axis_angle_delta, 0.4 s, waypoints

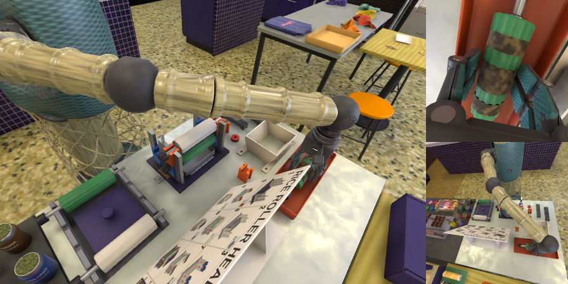R 987 97 886, 0 -1 -100, -98 20 -1, 57. Base. Camera 914 -418 1432, -32 60 -73, 86 51 5

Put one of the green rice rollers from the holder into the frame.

position: 0.0 0.0 1.7
